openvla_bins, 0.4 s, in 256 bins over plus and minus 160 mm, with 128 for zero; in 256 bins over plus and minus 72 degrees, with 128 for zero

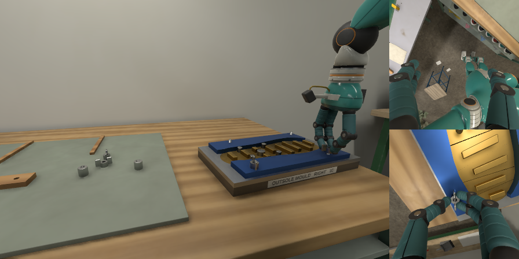R 328 37 451, 0 96 28, 2 -28 96, 9, tips 0 -14 146, 12 12 146, -12 11 146. L -387 -192 -240, 0 96 28, 70 -20 69, 126, tips 0 75 145, 12 -74 147, -12 -74 147. Base. Head -46 16. Camera 1067, 0 -96 -28

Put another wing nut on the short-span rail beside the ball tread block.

128 128 127 128 128 128 0 128 127 128 128 129 129 128 129 128 128 128 128 128 128 128 255 128 128 128 128 128 128 128 128 128 128 128 128 128 128
